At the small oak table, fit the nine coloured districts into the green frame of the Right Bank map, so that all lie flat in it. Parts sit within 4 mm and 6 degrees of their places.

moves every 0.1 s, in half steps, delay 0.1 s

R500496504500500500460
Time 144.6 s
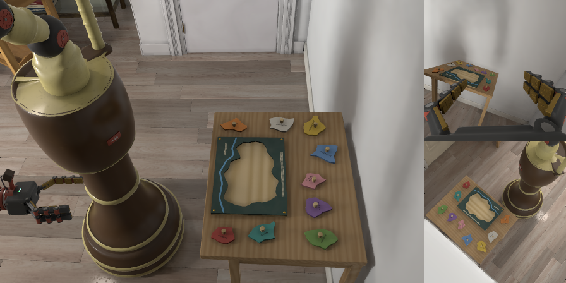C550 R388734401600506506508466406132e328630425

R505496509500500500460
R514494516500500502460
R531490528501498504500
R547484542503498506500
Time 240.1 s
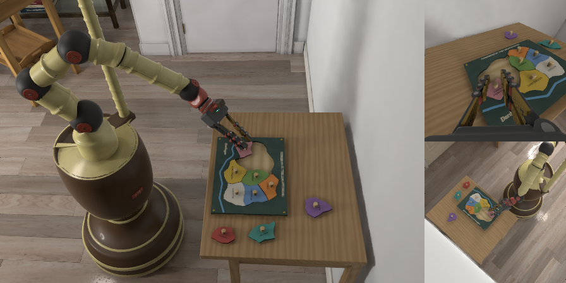C550 R508792494569557455445501417028e374694516

R558470437500530500540
R574486423500534500540
R574492421498536500540
R572494420498538498540
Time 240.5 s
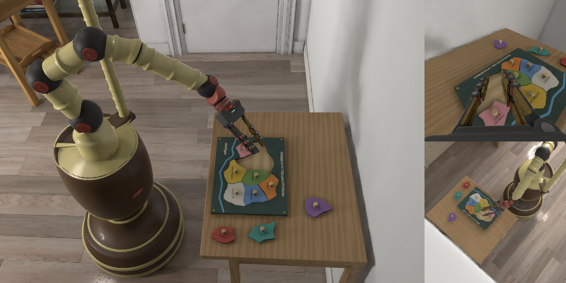C550 R522790480557558442429501430039e393695516

R572494422498538498540
R572494420498536498535
R572494422498536498500
R570494424496536498500
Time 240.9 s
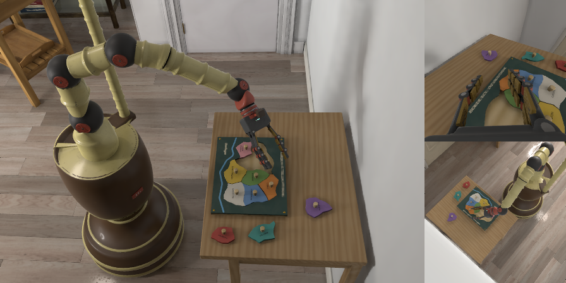C550 R537789464540558429413501451074e415702514

R567494428496534498500
R563494433498530498500
R558494437498528498500
R554494440498526498500
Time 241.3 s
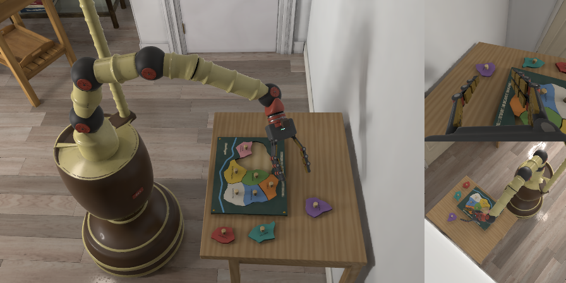C550 R551789450523557421404500472083e435715510

R549498446496524500500
R544500451496522500500
R542502457498520498500
R535506462498518498500
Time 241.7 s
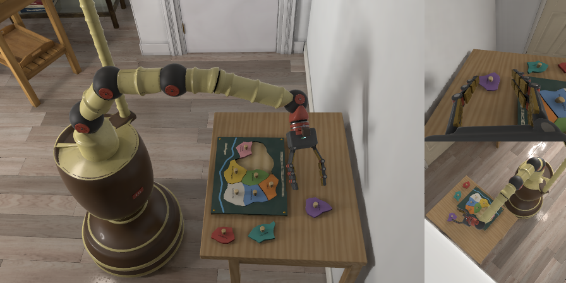C550 R562790439508557418400500491083e451731506

R526510467498514498500
R514512482
R503506492498502498500
R496498500
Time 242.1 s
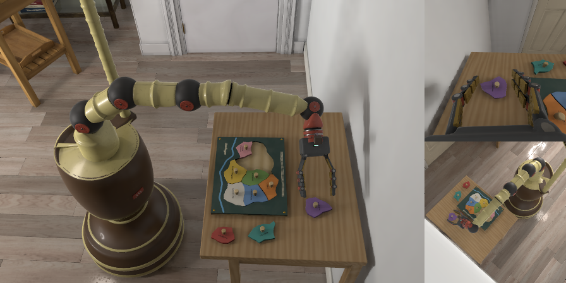C550 R565793435503557418400500496083e458741503

hold
hold
hold
hold
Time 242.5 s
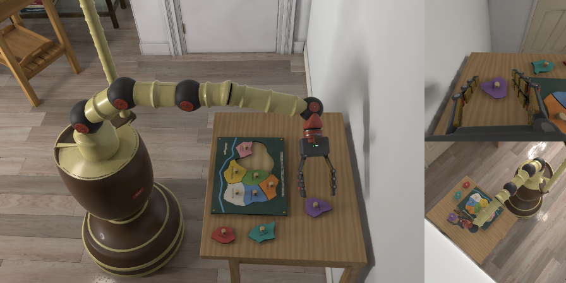C550 R565793435504556418400500496083e458742503

hold
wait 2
R494502497500500500460
R493510495500500500460
R493520493500500500460
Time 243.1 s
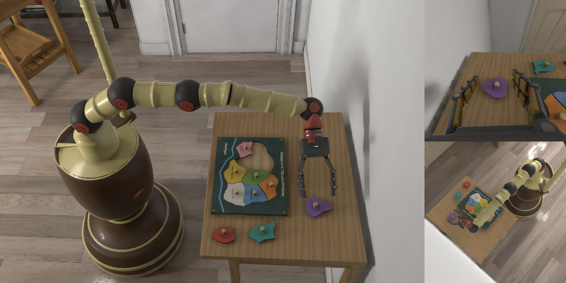C550 R565795434504556418400500496083e458742503

R493526491
R493526493
R493522495500500500460
R494512499500500500460
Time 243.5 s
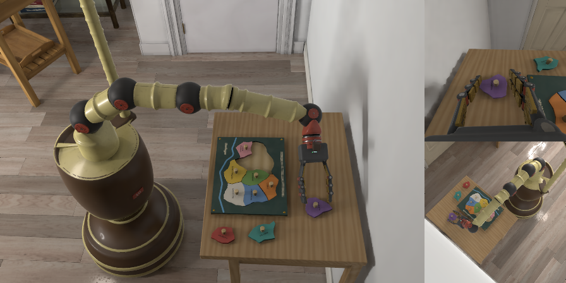C550 R565800433503556417400500496057e459744502

R496506500500500500467
R496500500
Re504532500
R494494499500500500465
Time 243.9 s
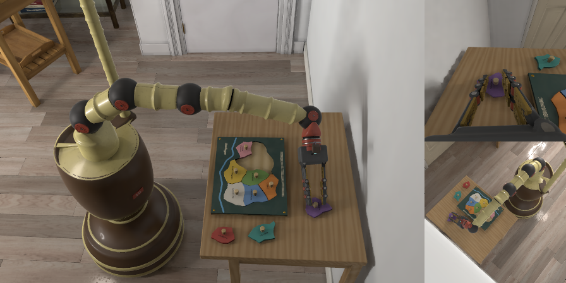C550 R565801433503556417400500496028e459745502

hold
hold
hold
hold
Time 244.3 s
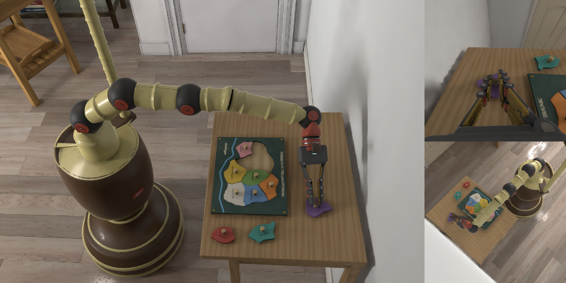C550 R565801433503556417400500496013e459745502

hold
hold
hold
hold
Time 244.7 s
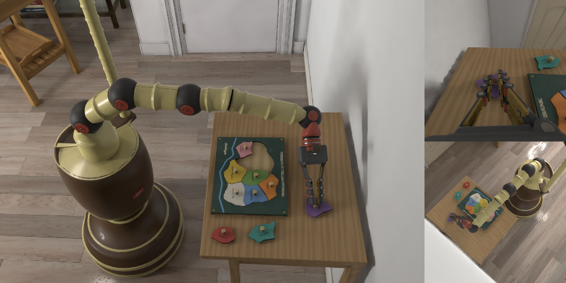C550 R565801433503556417400500496013e459745502

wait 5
R496488501e504518500
R496478501e506514499
R496460501e506504499
R496446500e506496499
R496448500e504500499
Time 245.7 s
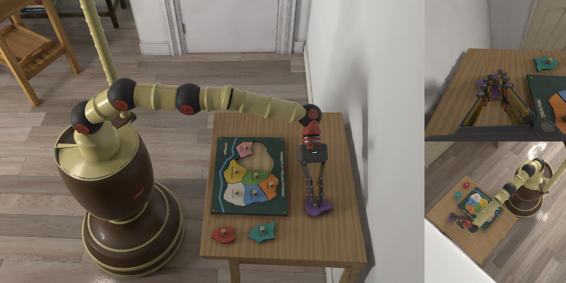C550 R565796433503556417400500496013e458743502

R494462499e506506499
R496478500e508514499
R496490500e508516499
Re508520499
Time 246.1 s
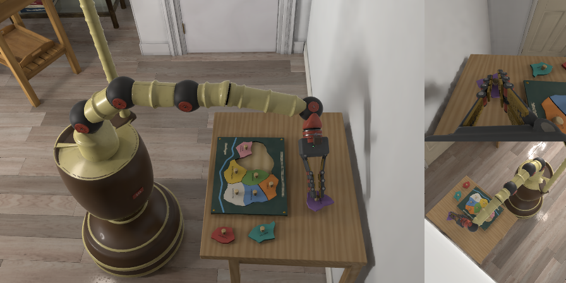C550 R565790433503557418400500496013e458741502

hold
hold
R494494501500496500500
R492494503500490500500
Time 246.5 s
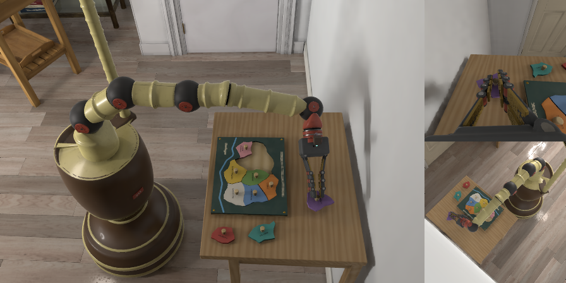C550 R564790433503556417400500496013e457741503

R487494508500482498500
R480494512500476498500
R476494515500468500500
R476494517502464500500
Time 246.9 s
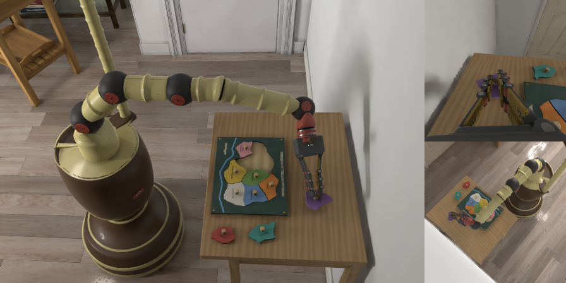C550 R562790435518555419402500479013e447728504

R476494517502460500500
R476496517502460500500
R475496519502460500500
R475496521502460500500
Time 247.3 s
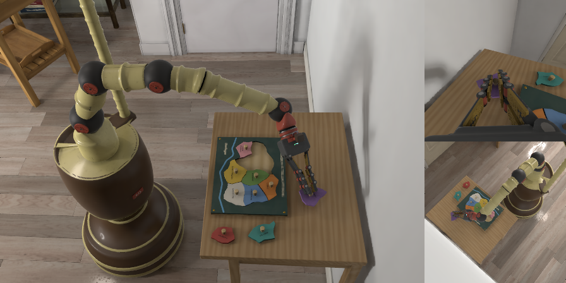C550 R558790439537556426411500455013e432715504

R475496521500460500500
R475496519500460500500
R475496519502460500500
R475494519502460500500
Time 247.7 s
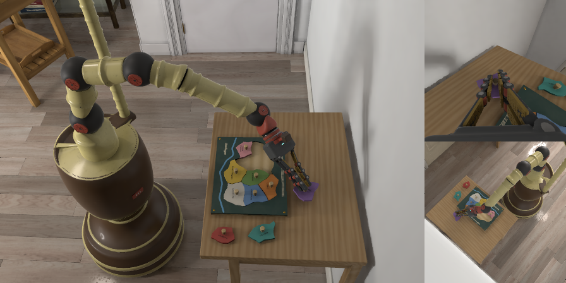C550 R553790443557555439427500432013e418708502

R473496519502460500500
R475496519500460500500
R475496519500460500500
R475496519500460500500
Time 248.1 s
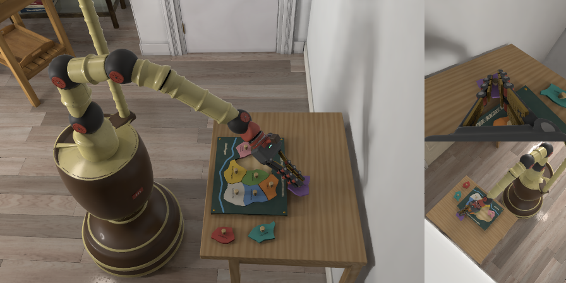C550 R548790448573555460452500412013e407704500

R473494519502458500500
R473494519502458500500
R475494519500460500500
R475496519500460500500
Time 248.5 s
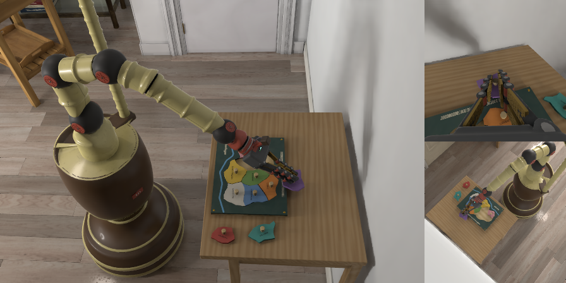C550 R544790452581556480475500403013e400702497

R475496519500460500500
R476494517502458500500
R475496519502458500500
R475494519500458500500
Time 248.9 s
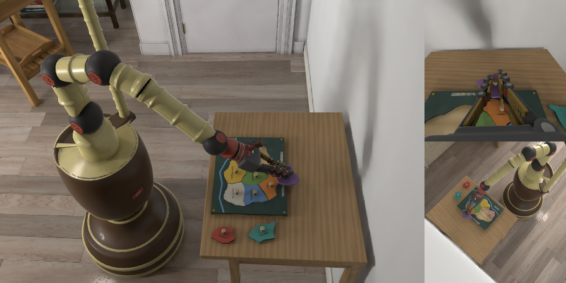C550 R539790456583556503504500400013e399700493

R473496519500460500500
R473496519500460498500
R476494517500460498500
R475494519500458500500
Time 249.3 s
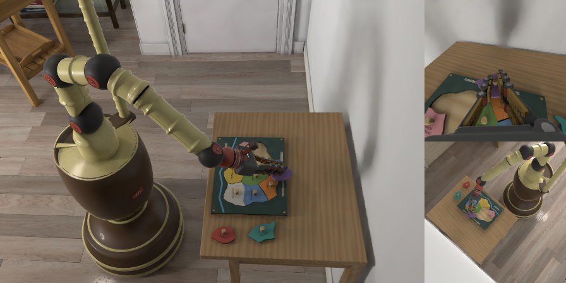C550 R533790461579555526532499405013e400700488

R475494519500458500500
R473496519500460500500
R476494517502460500500
R475494519500458500500
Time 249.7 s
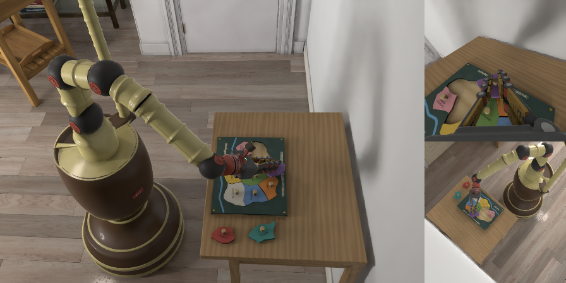C550 R528789465568556547557499418013e404702482

R476496517500458500500
R475496519500460498500
R475494519500460498500
R473494519500458500500
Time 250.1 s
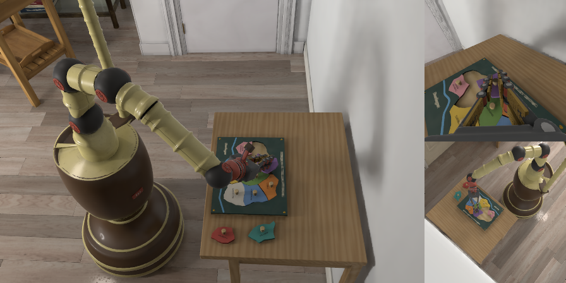C550 R522789469550556566580499440013e409706477

R473494519500458500500
R473496519502460500500
R475496521502460498500
R475496519500458500500
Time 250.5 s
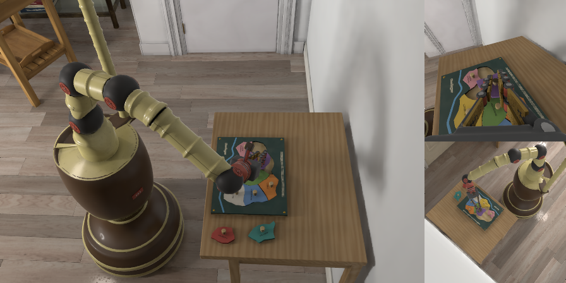C550 R517789473532556577593500462013e416710474

R473502519500458500500
R474508517500462500500
R478520515500470498500
R484528512500478498500
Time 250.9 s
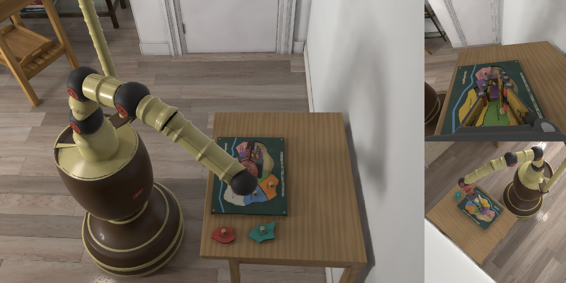C550 R512791477508556582600499491013e423715472

R489526507500486500500
R494516501
R498504500
hold
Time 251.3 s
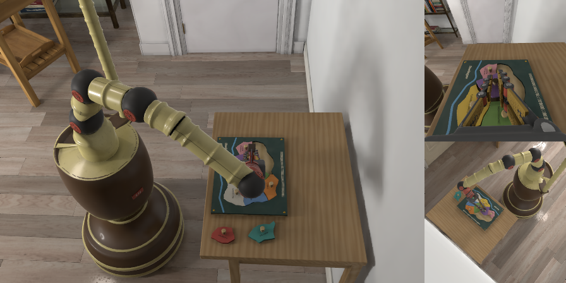C550 R511796477502556583600499497013e426718471

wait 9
R498496500
hold
hold
hold
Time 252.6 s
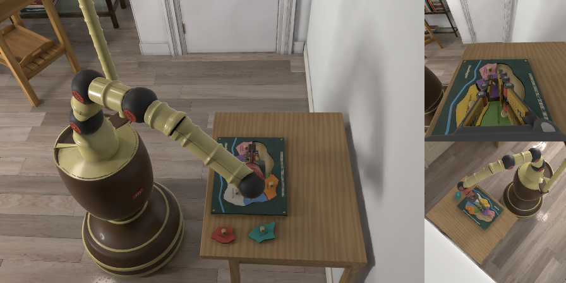C550 R511796477503556583600499497013e426718471

R496498498
R495500495500502500500
R495500495
R495500495
R496502498
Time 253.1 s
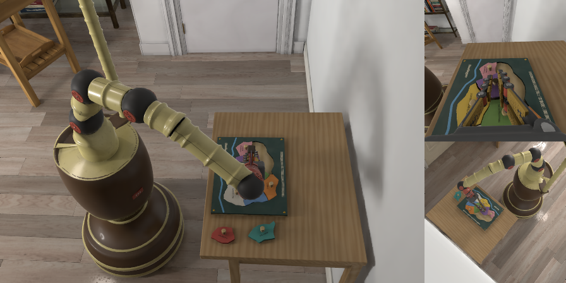C550 R511797476503556583600499496013e426719471

R496504500
R496504501
R496504500
R498502500
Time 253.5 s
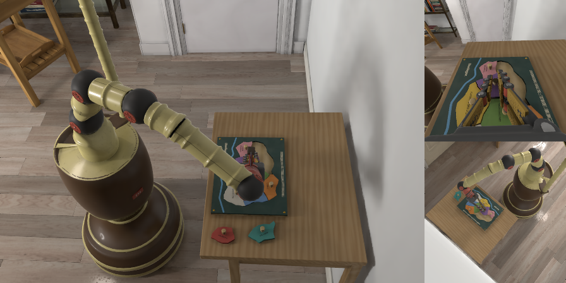C550 R511798477503556583600499496013e426719471

R498502500
R494500501500502500500
R490498501
R492498499500502500500
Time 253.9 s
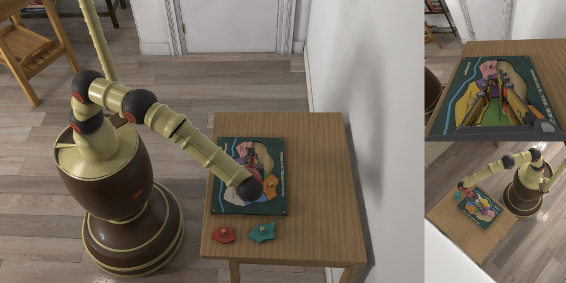C550 R510799477504556583600500495013e425719471

R496500500
R498502500
hold
hold
R498500500500502500515
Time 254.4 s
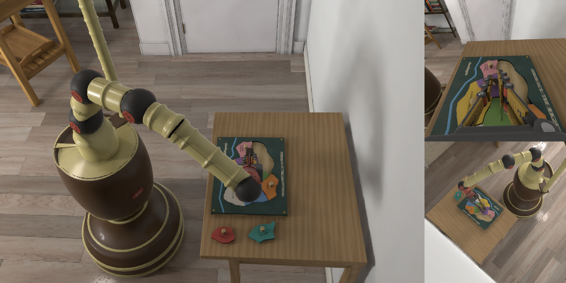C550 R510799477504556583600499495013e425719471

hold
hold
hold
hold
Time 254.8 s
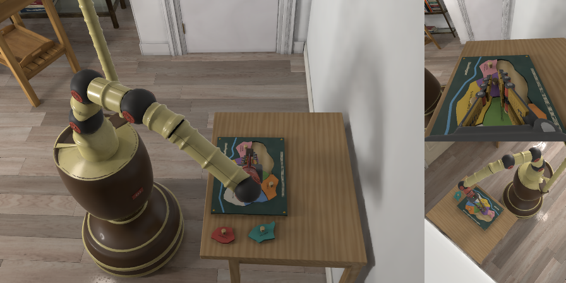C550 R510800476505556583600500494026e425719471

hold
hold
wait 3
R498486500
R498472498
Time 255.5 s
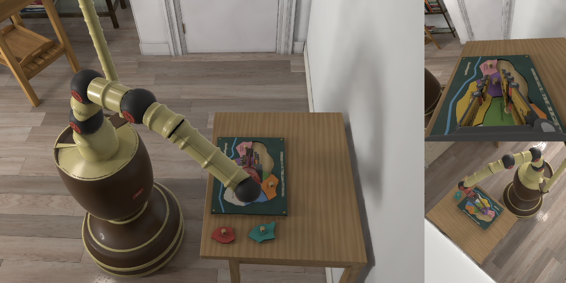C550 R510800476505556583600500494028e425719471

R498452488500502500500
R498444469500508500540
R502452434500518500540
R504470402500528500540
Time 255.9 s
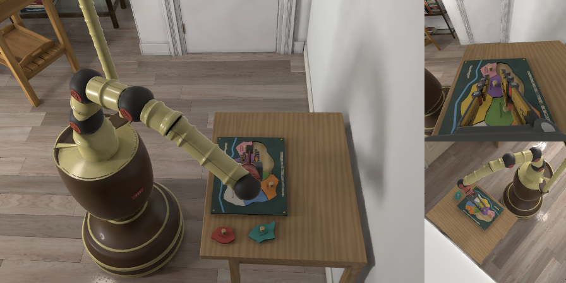C550 R511790470510556582599500488028e422715469

R504488384498532500540
R505494382498534500540
R506496384498534500540
R504498384498534500540
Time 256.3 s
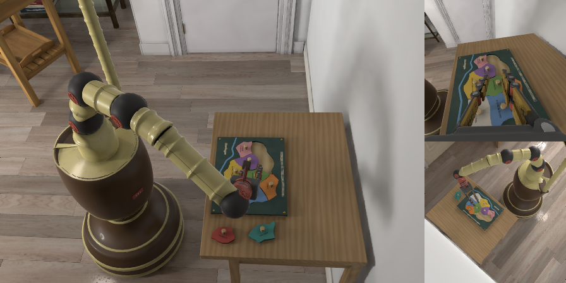C550 R512789449526557578595500469039e418716459

R507496382498534500540
R505498382498534500500
R504500384498534500500
R504506390498532500500
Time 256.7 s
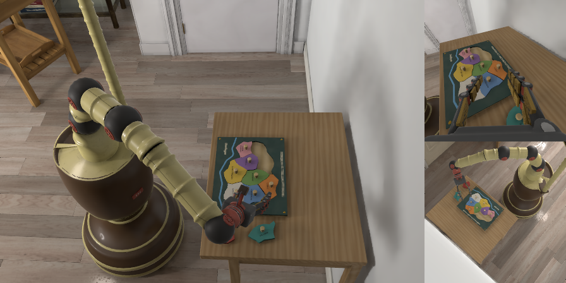C550 R513789425543558570585500448074e414720450

R505512412498526500500
R503518440498518500500
R502516470500512500500
R501510490
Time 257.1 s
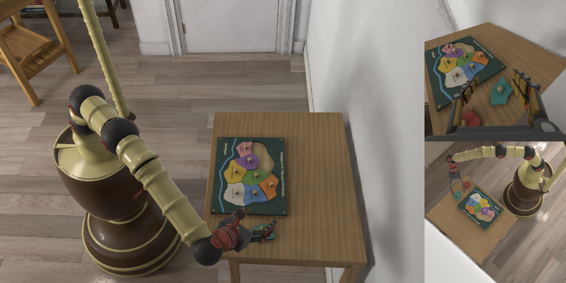C550 R514792408553558562576500435083e413724444

R500502500498502500500
hold
hold
hold
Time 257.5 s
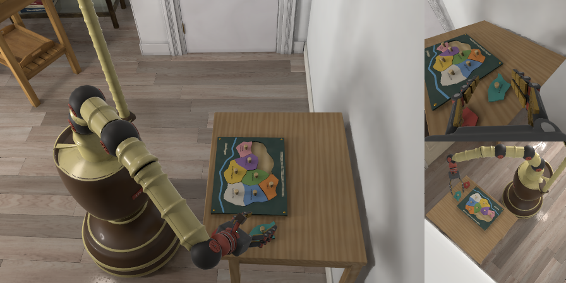C550 R514793407554558561575500434083e413724444

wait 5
R500496504
hold
hold
hold
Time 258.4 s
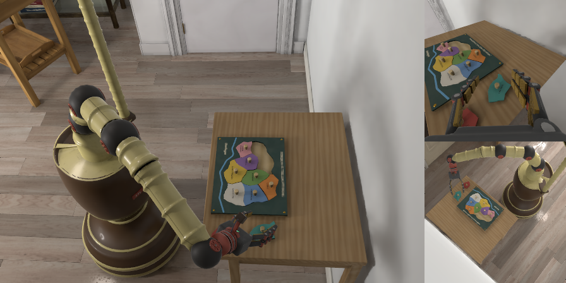C550 R515793408554558561575500434083e413724444

R500504502500500500460
R502510502500500500460
R503520504500500500460
R506526503
R504528502500500500460
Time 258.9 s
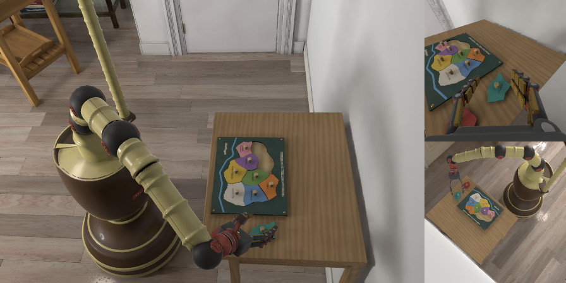C550 R516797408554558561575500434070e414726444

R502522502500500500460
R498512502500500500467
R498506502
R498500502
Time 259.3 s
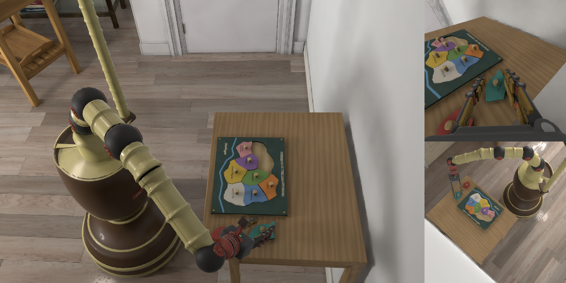C550 R516801408554558561575500434034e415728443

hold
R498496502500500500472
hold
hold
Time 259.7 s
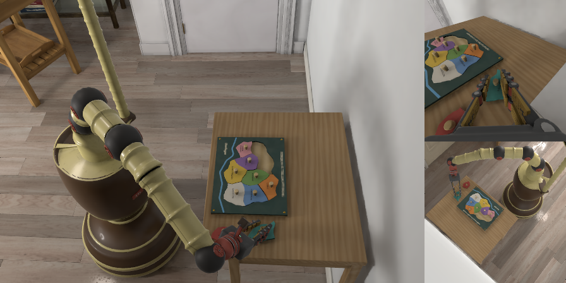C550 R516801408554558561575500434018e415728443

Re502522500
hold
hold
hold
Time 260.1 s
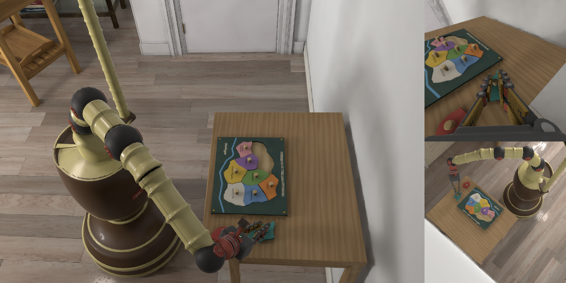C550 R516801408554558561575500434013e415729443

hold
hold
hold
R498488502
R498476502
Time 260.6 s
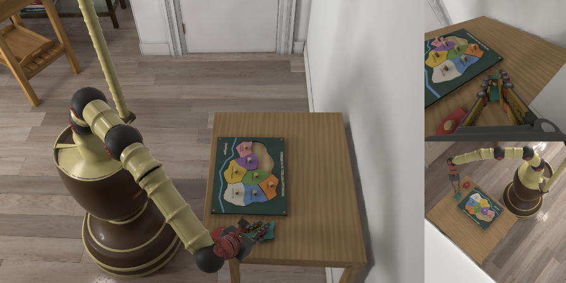C550 R516800408554558561575500434013e415728443

R498458502
R498446502
R498448502
R498462502
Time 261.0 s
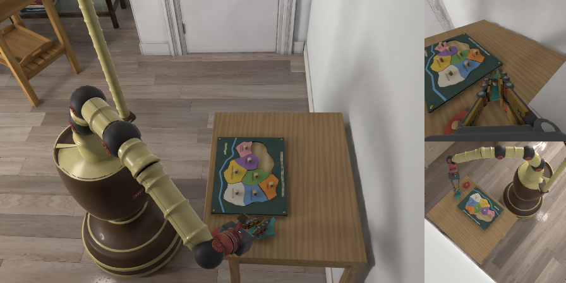C550 R516792408554559561575500434013e414724445

R500480502
Re502518496
hold
hold
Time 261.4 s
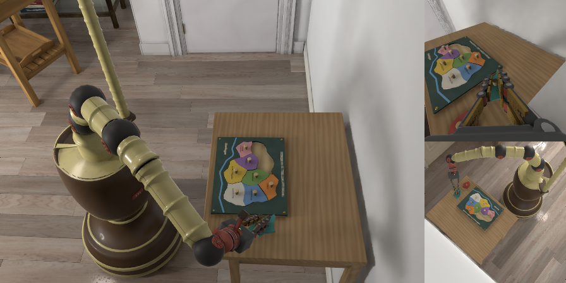C550 R516790408554558561575501434013e414724445

R497494506500504498500
R499496512500510498500
R501494522500516500500
R502494531500524500500
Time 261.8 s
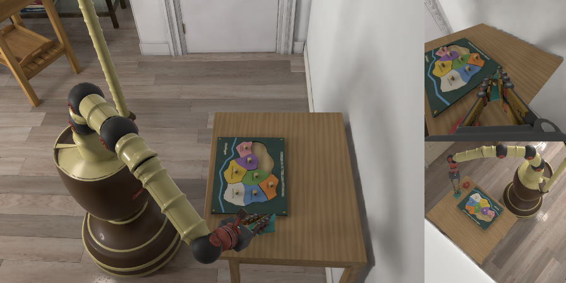C550 R516790410558558558571500429013e412720448

R505494539498532500500
R505496545500536500500
R504494549500538500500
R504496549500540500500
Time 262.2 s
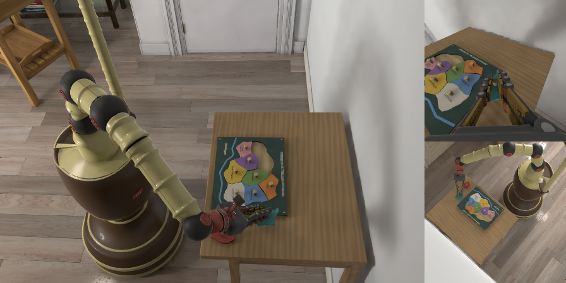C550 R518789419570557542552500414013e404708461

R504496549500540500500
R504496549500538500500
R504496547500538498500
R504496547500540498500
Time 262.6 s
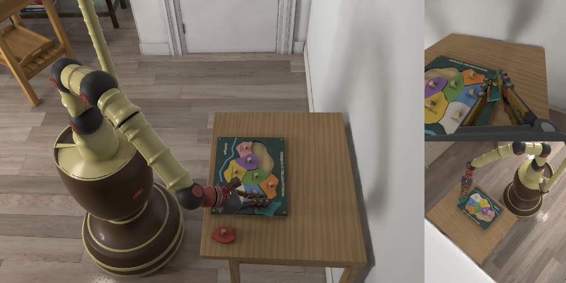C550 R520789430581556518522500403013e397700477

R504496549500540500500
R504494549500540500500
R504494549500538498500
R502496549500540498500
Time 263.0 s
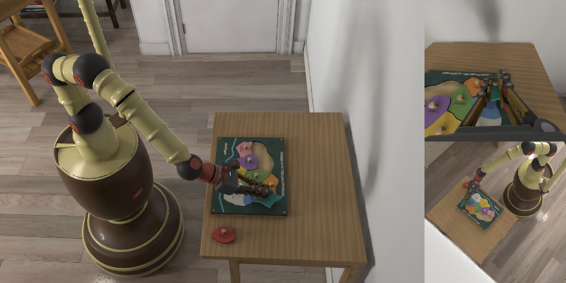C550 R521789439583555498498500400013e390696491

R502494547500540500500
R502494549500540500500
R504494547500538498500
R502498549500538498500
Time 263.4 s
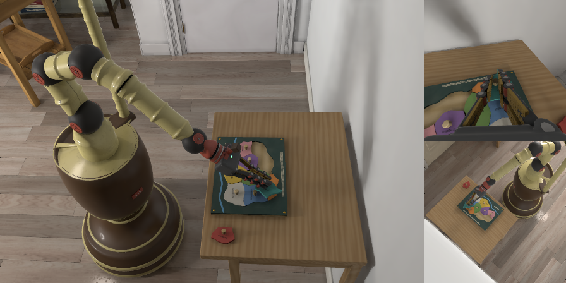C550 R522789450579555472467501406013e383700502

R502496549500540498500e488542535
R502494549500540500500
R504492547500540498500
R504494547500540498500
